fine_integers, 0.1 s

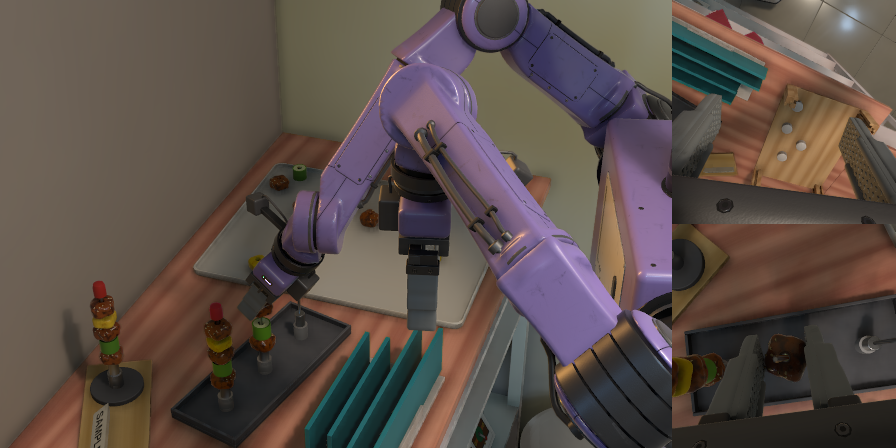R 585 -134 137, 48 -25 -84, -46 -89 1, 33. L 341 165 402, 0 0 -100, 0 100 0, 94. Base. Camera 313 1070 1089, 11 -82 -56, -99 -11 -3
58488,-13396,13735,28034,-6774,8333,3341,34124,16484,40230,-16,31410,2,9400,0,0,0

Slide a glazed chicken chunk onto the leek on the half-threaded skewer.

58477,-13400,11680,28066,-6780,8282,2994,34174,16480,40230,-18,31418,-3,9400,-4,0,0
